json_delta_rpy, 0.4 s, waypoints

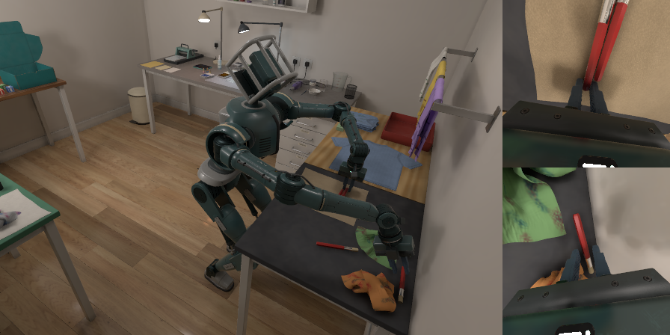R 739 -226 813, 51 0 -86, 86 4 51, 25. L 469 158 775, 0 1 -100, -100 1 0, 15. Base. Camera 576 -1010 1592, -39 73 -57, 86 50 6

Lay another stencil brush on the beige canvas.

{"right": {"position": {"x": 0.1, "y": -0.1, "z": 0.0}}, "left": {"position": {"x": 0.1, "y": -0.1, "z": -2.8}, "grip": 0.00}, "base": {"forward": 0.2, "left": 0.0, "turn_left": 0.0}}
